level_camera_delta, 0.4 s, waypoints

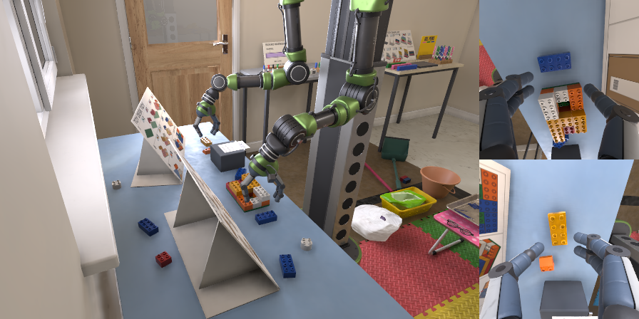R -148 597 1381, 0 100 0, 86 0 51, 46, tips 0 -32 145, 12 31 147, -12 30 146. L 76 585 842, 0 100 1, -99 0 -15, 78, tips 0 48 145, 12 -47 147, -12 -47 147. Base. Camera 660, 0 47 88, 100 -1 0

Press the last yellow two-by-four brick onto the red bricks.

R500500500500500500499t500500500i500500500 L515512480499472500499t500500500i500499500m500500500 B500500500
